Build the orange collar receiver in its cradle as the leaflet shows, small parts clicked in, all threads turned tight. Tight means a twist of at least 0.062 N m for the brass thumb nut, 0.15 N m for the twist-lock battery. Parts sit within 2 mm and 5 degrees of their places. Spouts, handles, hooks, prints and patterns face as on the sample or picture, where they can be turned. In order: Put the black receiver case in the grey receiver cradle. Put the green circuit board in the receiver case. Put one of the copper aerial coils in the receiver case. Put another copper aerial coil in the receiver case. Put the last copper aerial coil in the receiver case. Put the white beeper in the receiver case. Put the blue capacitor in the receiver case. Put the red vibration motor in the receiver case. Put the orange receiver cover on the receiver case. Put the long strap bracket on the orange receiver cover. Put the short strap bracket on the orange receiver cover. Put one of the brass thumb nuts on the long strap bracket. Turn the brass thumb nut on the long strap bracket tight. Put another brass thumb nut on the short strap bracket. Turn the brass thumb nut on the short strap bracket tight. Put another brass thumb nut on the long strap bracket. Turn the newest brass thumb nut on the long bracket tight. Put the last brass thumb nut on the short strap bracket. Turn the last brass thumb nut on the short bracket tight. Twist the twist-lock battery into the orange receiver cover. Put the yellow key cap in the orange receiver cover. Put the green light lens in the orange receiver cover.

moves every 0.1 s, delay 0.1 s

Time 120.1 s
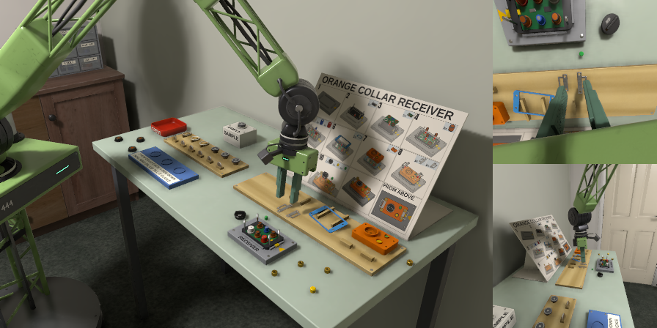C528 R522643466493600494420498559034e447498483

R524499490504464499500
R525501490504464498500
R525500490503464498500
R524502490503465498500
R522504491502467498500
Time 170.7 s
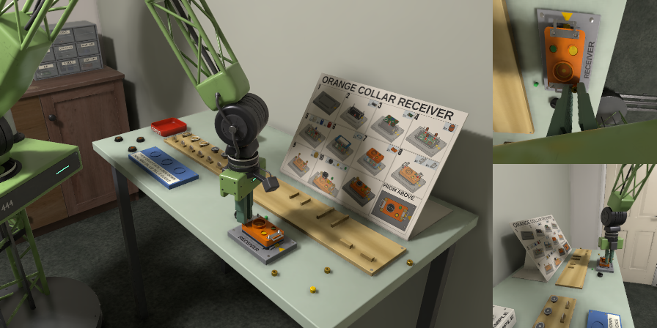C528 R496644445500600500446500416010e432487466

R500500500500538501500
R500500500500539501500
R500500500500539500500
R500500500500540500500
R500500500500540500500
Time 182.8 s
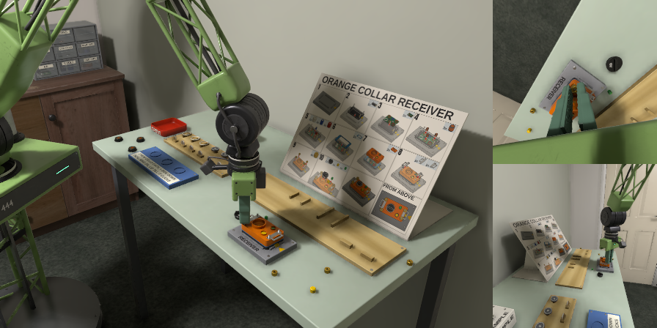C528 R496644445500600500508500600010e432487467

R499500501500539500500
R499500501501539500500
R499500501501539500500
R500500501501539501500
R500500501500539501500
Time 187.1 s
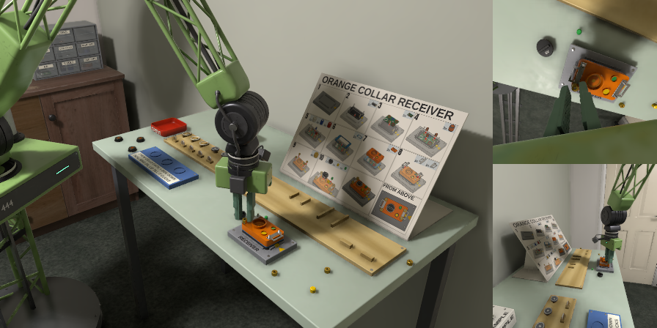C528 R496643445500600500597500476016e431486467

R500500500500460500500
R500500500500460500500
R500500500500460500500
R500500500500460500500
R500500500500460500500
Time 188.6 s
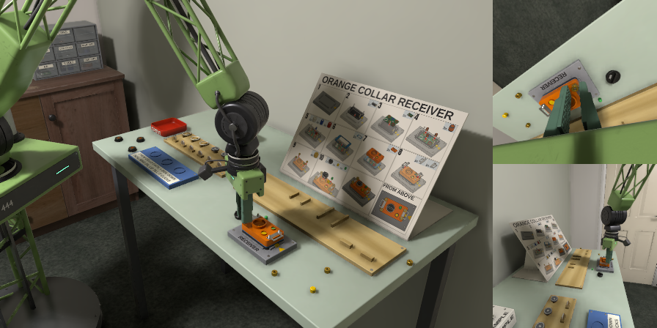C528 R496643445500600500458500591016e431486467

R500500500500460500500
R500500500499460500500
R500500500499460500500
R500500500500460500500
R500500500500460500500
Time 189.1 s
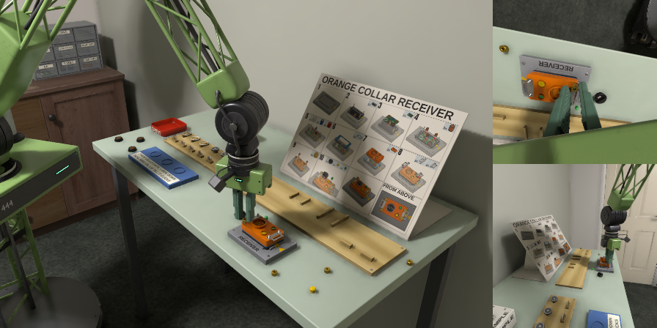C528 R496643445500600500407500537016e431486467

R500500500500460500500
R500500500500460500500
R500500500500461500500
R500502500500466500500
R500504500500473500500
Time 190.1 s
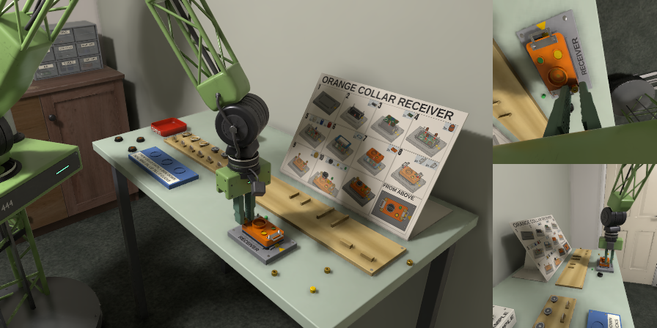C528 R496644445500600500419500441016e432487466

hold
hold
hold
hold
hold
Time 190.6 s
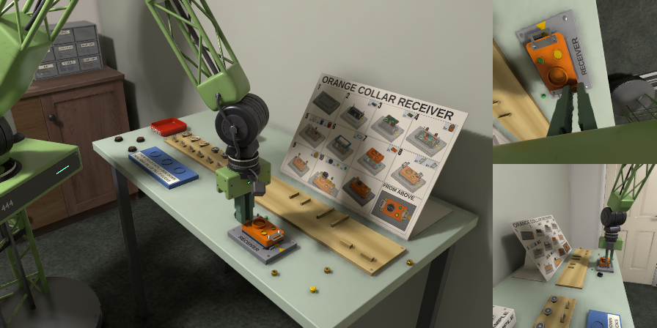C528 R496644445500600500419500441010e432487467

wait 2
R500500500500517500500
R500500500500534500500
R500500500500540500500
R500500500500541500500
R500500500500541500500
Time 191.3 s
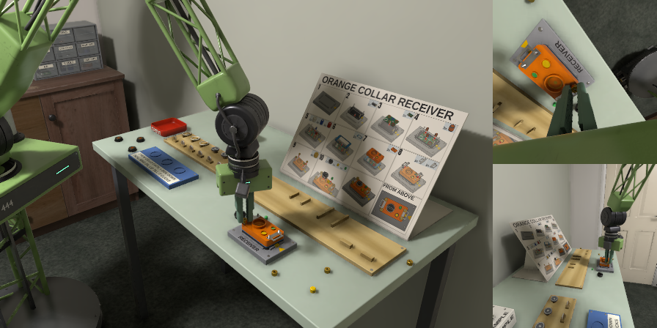C528 R496644445500600500401500485010e432487467

R500500500500541500500
R500500500500541500500
R499500500500541500500
R499500500500540500500
R499500500500540500500
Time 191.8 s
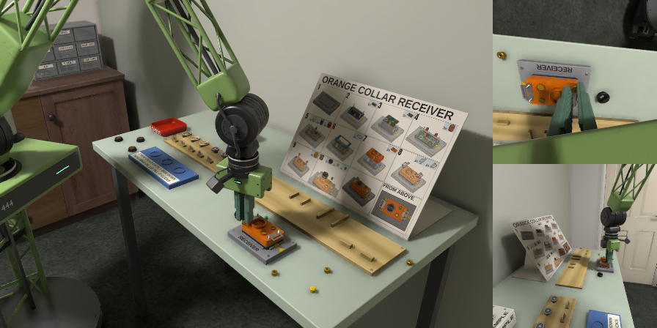C528 R496644445501600500418501558010e432487467

R499500500501541501500
R499500500501541501500
R499500500500541500500
R499500500500541500500
R499500501500541500500
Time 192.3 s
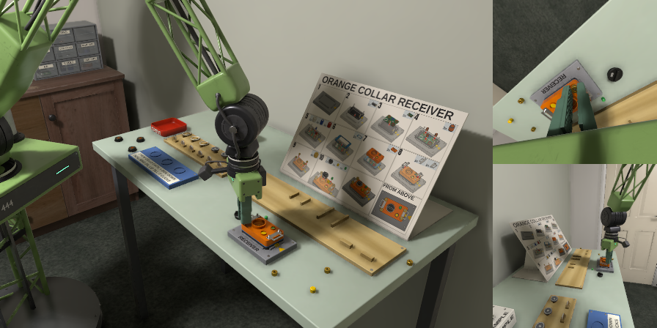C528 R496644445501600500481501598010e432487466

R500500501501541501500
R499500501501540501500
R499500500501540500500
R499500501500541500500
R499500501500541500500
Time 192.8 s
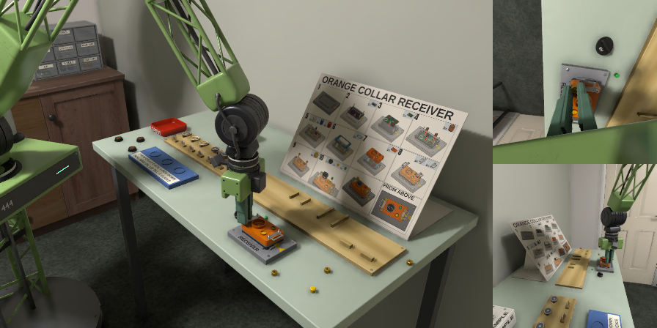C528 R496644445501600500554500584010e432487466

R500500501500541500500
R500500501501541500500
R500500501501541500500
R499500501501541500500
R499500501501540500500
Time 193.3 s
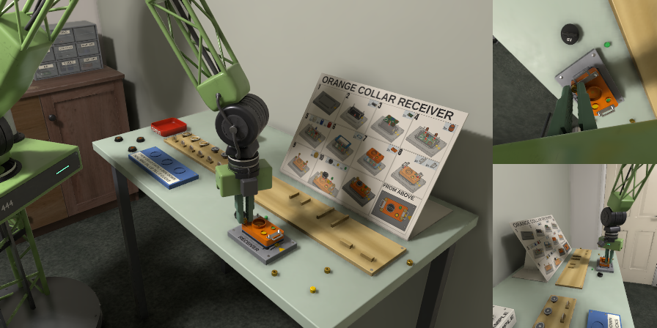C528 R496644445500600500597500523010e432487466

R500500501501540500500
R500500501500541500500
R500500501500541500500
R500500501500541500500
R500500501501541500500
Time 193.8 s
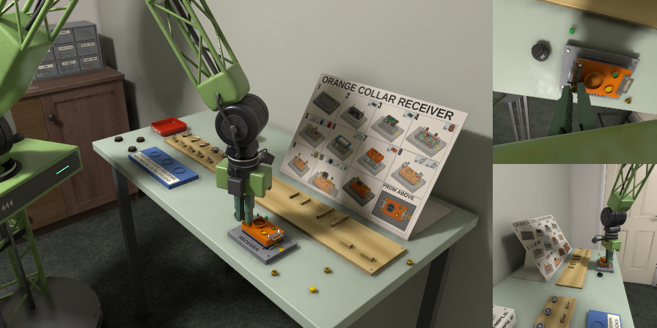C528 R496644445500600499587499450010e432487467

R500500500501541500500
R500500500500541500500
R500500500500540500500
R500500501500540500500
R500500500500541500500
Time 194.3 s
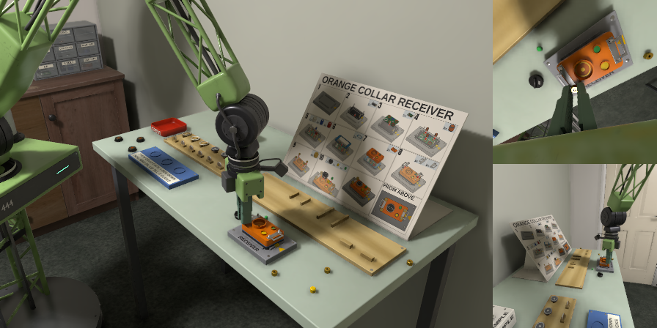C528 R496644445500600500528500404010e432487466

R500500500500538500500
R500500500500524500500
hold
R500500500500501500500
hold
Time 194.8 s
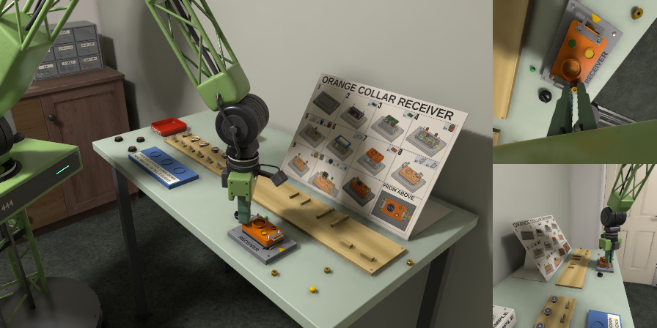C528 R496644445500600500484500401010e432487467

R500500500500500500510
R500500500500500500506
hold
hold
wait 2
R500497500500489500500
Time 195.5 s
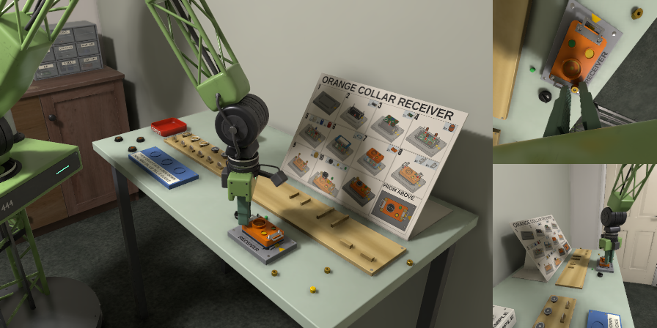C528 R496644445500600500484500401016e432487466

R500495500500477500500
R500496500500468500500
R500499500500463500500
R500500500500460500500
R500500500500460500500
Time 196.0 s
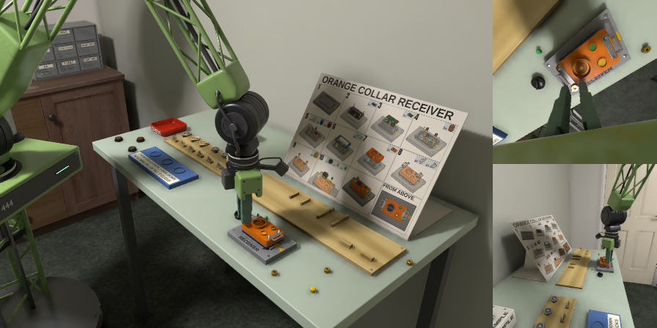C528 R496643445500600500535500406016e431486467

R500500500500460500500
R500500500500460500500
R500500500500460500500
R500500500500460500500
R500500500500460500500
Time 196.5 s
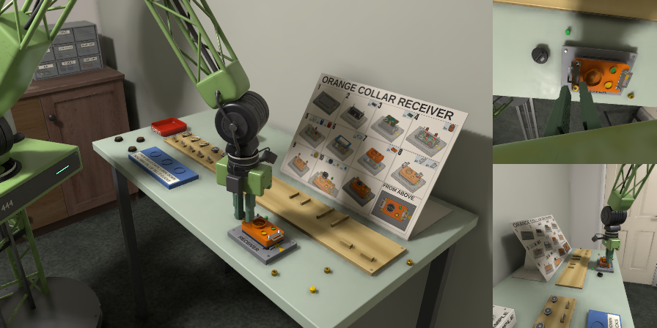C528 R496643445500600500589500455016e431486467

R500500500500460500500
R500500500500460500500
R500500500500460500500
R500500500500460500500
R500500500500460500500
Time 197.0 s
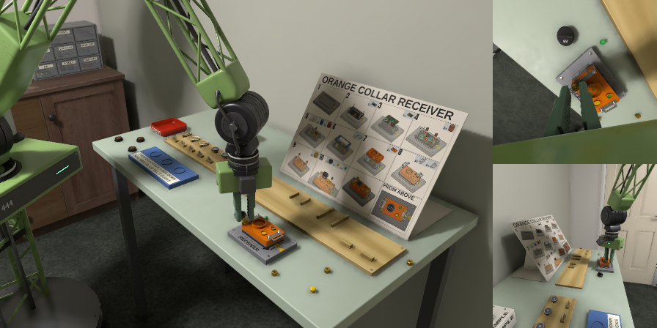C528 R496643445500600500596500528016e431486467

R500500500500460500500
R500500500500460500500
R500500500500460500500
R500500500500460500500
R500500500500460500500
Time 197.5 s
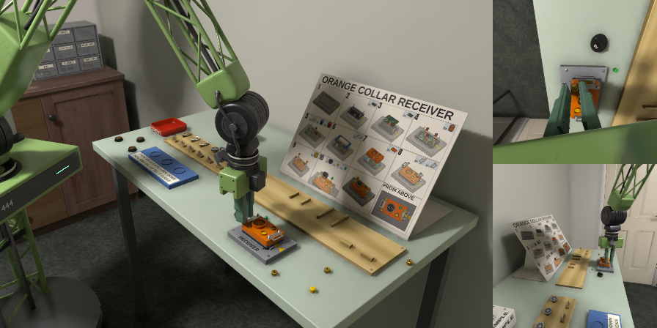C528 R496643445500600500551500586016e431486467

R500500500500460500500
R500500500500460500500
R500500500500460500500
R500500500500460500500
R500500500500460500500
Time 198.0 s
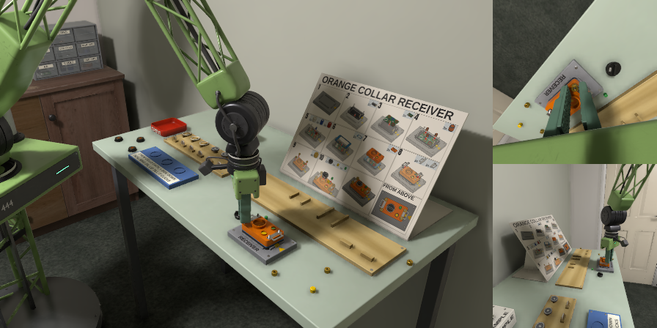C528 R496643445500600500479500598016e432486467

R500500500500460500500
R500500500500460500500
R500500500500460500500
R500500500500460500500
R500500500500460500500
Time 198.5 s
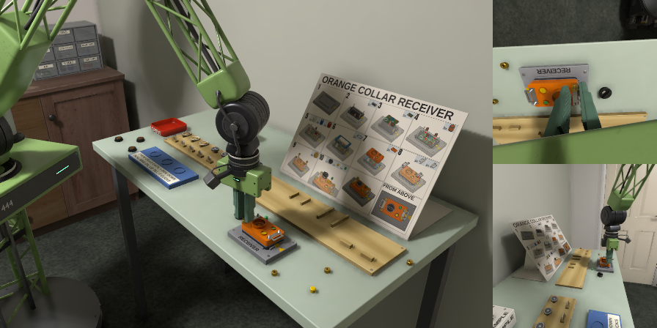C528 R496643445500600500418500557016e432486467

R500500500500460499500
R500500500500460499500
R500500500500460500500
R500500500500460500500
R500501500500461500500
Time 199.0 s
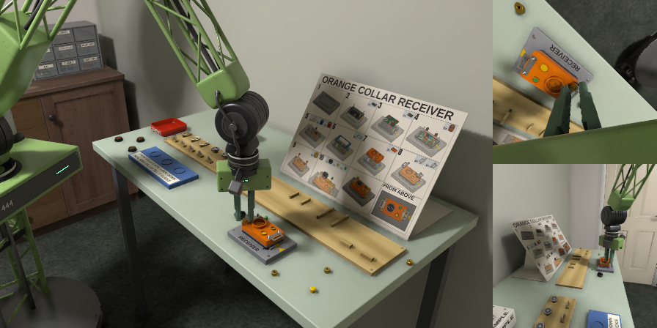C528 R496643445500600500401500486016e431486467

R500502500500466500500
R500504500500473500500
R500503500500484500500
hold
hold
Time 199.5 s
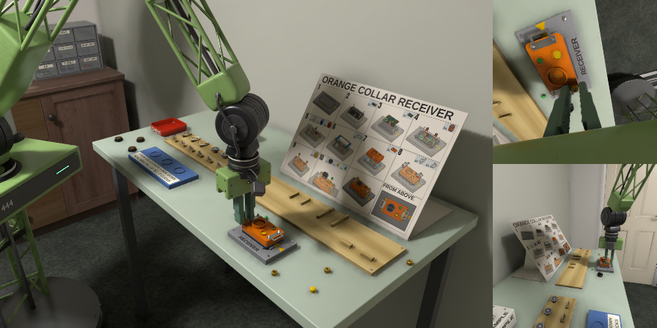C528 R496644445500600500419500441016e432487466

hold
R500500500500500500484
hold
hold
hold
hold
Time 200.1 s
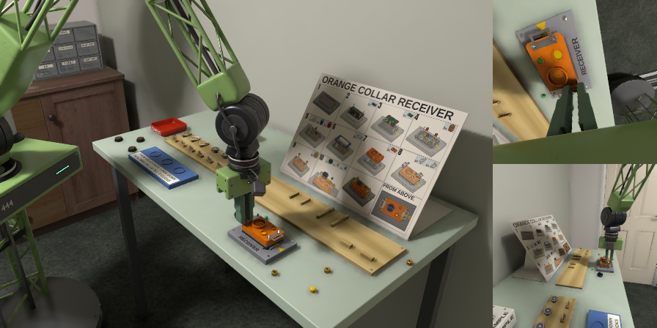C528 R496644445500600500419500441010e432487466

hold
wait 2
R500500500500517500500
R500500500500534500500
R500500500500540500500
R500500500500541500500
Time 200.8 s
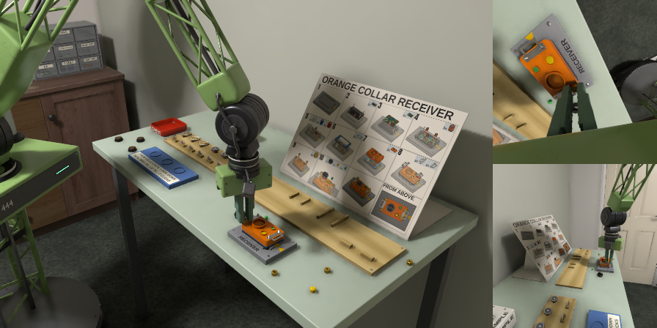C528 R496644445500600500405500470010e432487466

R500500500500541500500
R500500500500541500500
R500500500500541500500
R500500500500541500500
R499500500500540500500
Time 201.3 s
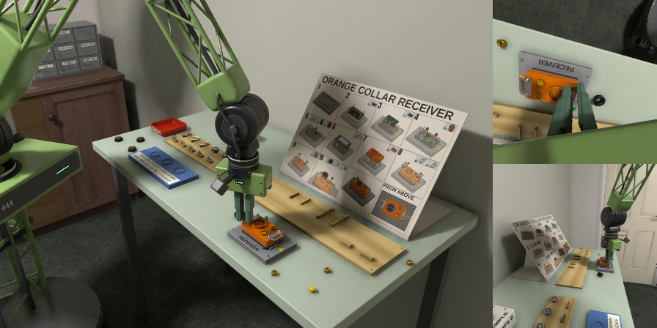C528 R496644445500600500410500545010e432487466

R499500500500540500500
R499500500500541501500
R499500500500541501500
R499500500500541500500
R499500500500541500500
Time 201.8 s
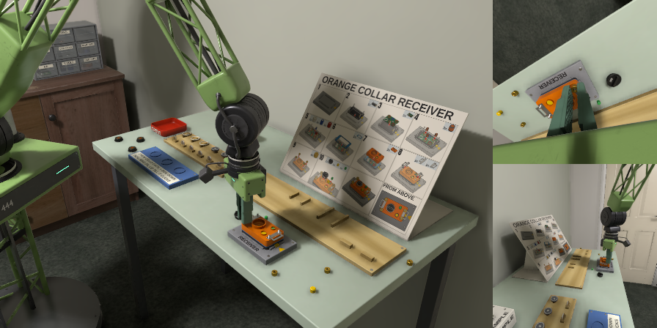C528 R496644445500600500465500594010e432487467

R499500500501541501500
R499500500501541501500
R499500501500542500500
R499500501500542500500
R499500501500541500500
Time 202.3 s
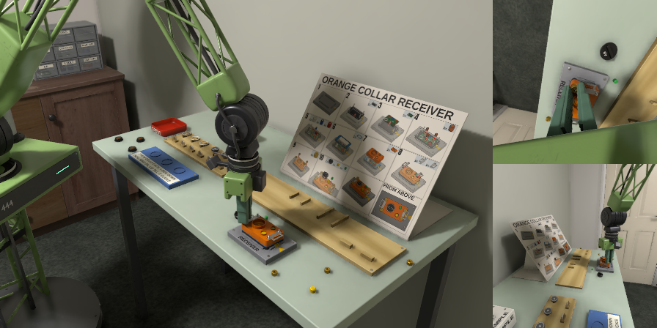C528 R496644445501600499540500592010e432487466

R499500501501541501500
R499500501501541501500
R499500501501540500500
R499500501500530500500
R499500501500520501500
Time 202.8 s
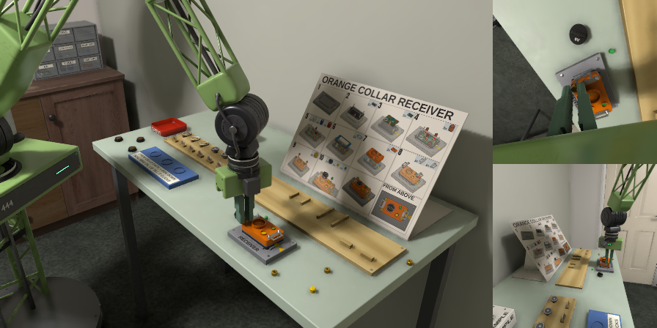C528 R496644445501600500591499541010e432487466

R500500501500515501500
R500500501501514500500
R499501501501514500500
R499501500500516500500
R499500500500525501500
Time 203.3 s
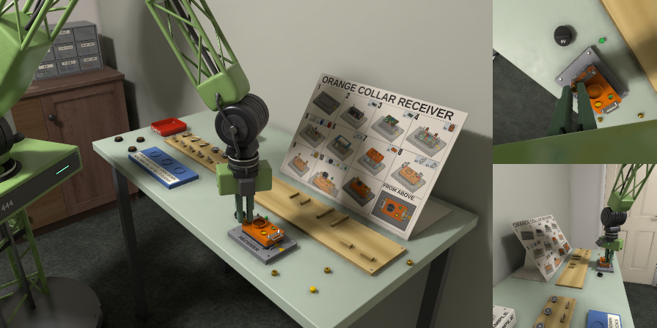C528 R496644445501600500599499515010e432487466

R499500501500535501500
R499501501500540500500
R499501501500542500500
R499501500501542500500
R500500500501540501500
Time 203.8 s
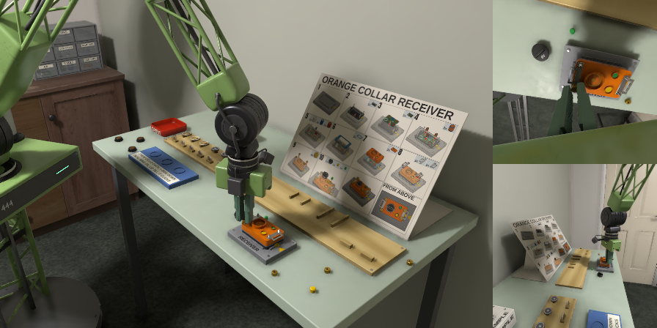C528 R496644445501600500587499451010e432487467

R500500500500531501500
R500500500500520500500
R500501500500515500500
R500500500500515500500
R500501500500515500500
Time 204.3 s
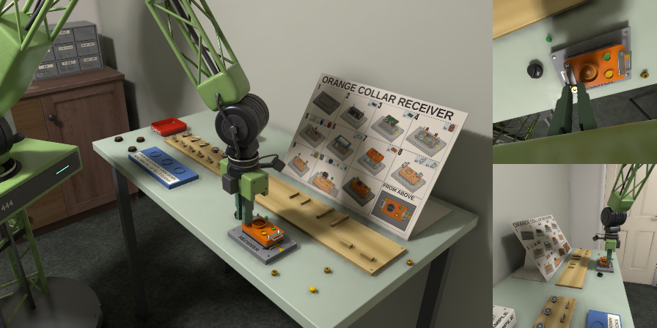C528 R496644445500600500557500418010e432487466

R500501500500514500500
R500501500500514500500
R500501500500514500500
R500501500500515500500
R500501500500515500500
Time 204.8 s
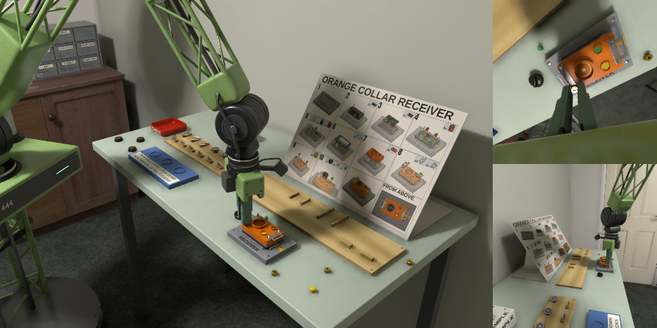C528 R496644445500600500534500406010e432487466

R500501500500514500500
R500501500500516500500
R500501500500525500500
R500501500500532500500
R500501500500523500500
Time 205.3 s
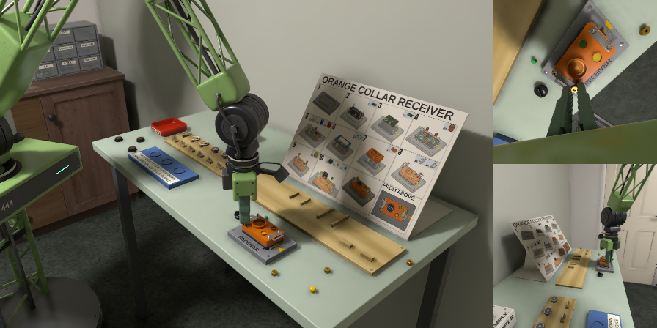C528 R496644445500600500499500400010e432487466

R500501500500510500500
hold
hold
R500500500500501500510
R500500500500501500505
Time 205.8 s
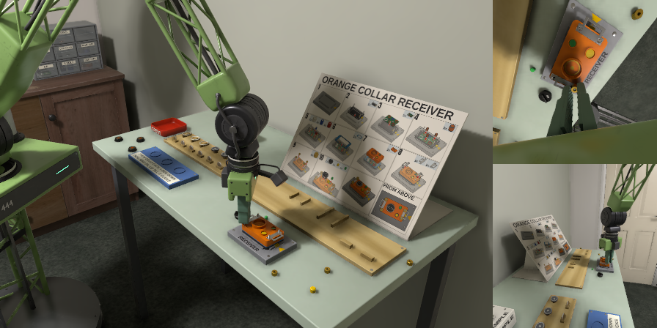C528 R496644445500600500485500401010e432487466

hold
hold
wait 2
R500497500
R500492499500498500500
R502487496500488500500
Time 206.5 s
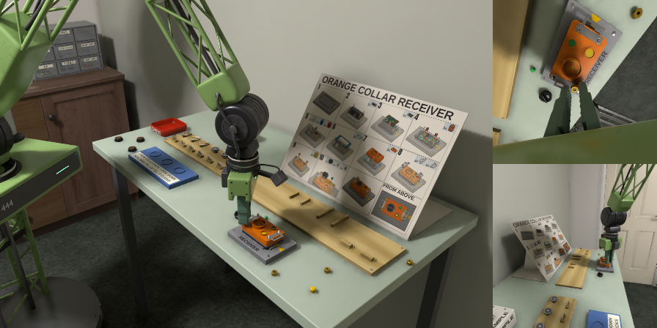C528 R496644445500600500484500401015e432487467

R504485491500476500508
R506489488500468500500
R507494486500464500500
R508498486500462500500
R507499486500461500500
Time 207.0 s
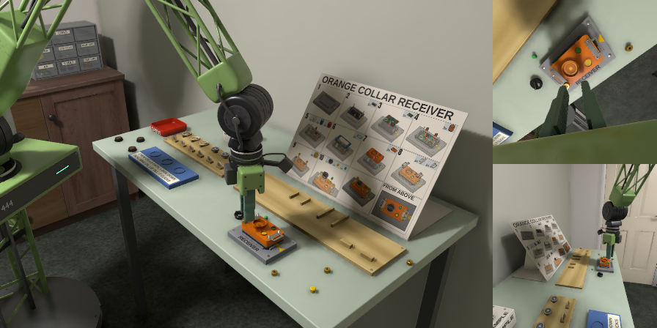C528 R498638440500600500528500404023e430485465

R506500486500461500500
R507501485500461500500
R507501486500461500500
R507500486500461500500
R507499486500462500500
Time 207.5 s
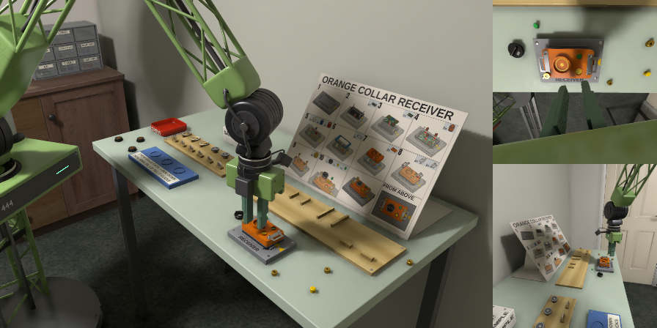C528 R502638432500600500585500447023e431488460

R507500485500462500500
R507500485500461500500
R507500486500461500500
R507500486500461499500
R507501486500461499500
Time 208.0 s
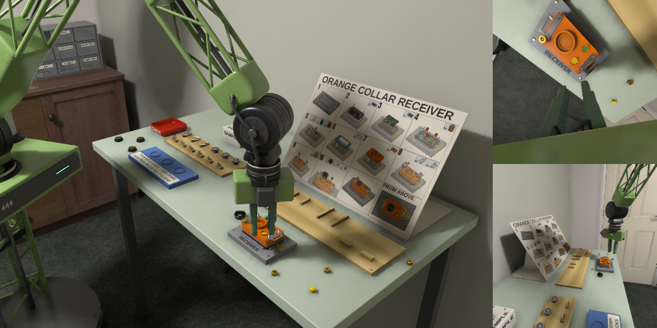C528 R506638424500600500599500517023e433491456

R507501486500462500500
R507502486499462500500
R506507485499462500500
R506512486500463500500
R506519490500471500500
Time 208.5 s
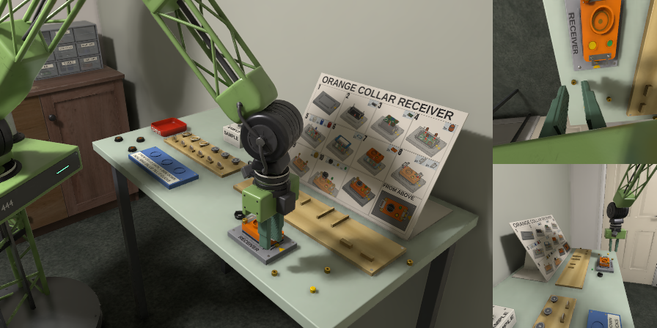C528 R509639417500600500563500577023e435495451

R504522494500482500500
R502518497500491500500
R500513498
R500506500
R500504500500500500500
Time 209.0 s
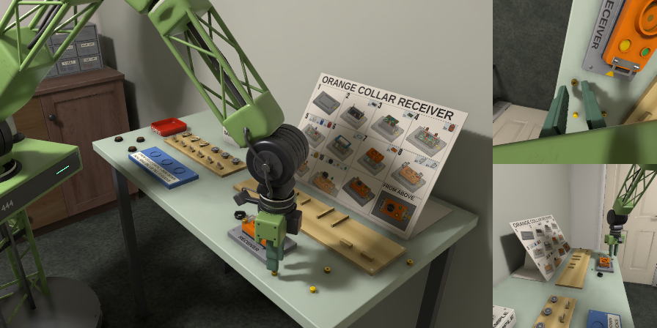C528 R511648413500600500536500593023e439501448

hold
hold
hold
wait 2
R500504500
R500509500
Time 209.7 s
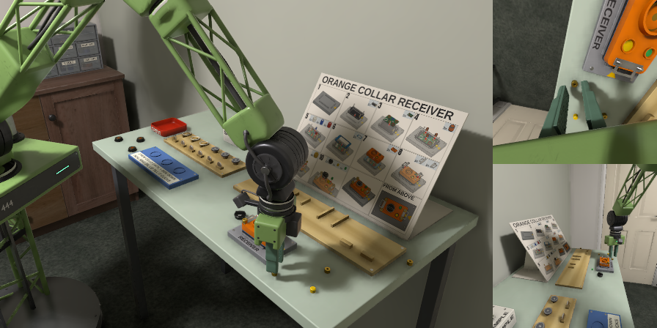C528 R511649413500600500536500593023e440502447

R500511500
R500510500
R500506500
R500504500
hold
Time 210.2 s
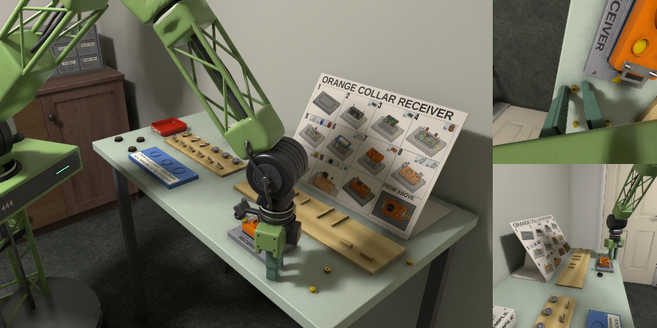C528 R511654413500600500536500593023e442504446

R500500500500500500477
hold
hold
hold
hold
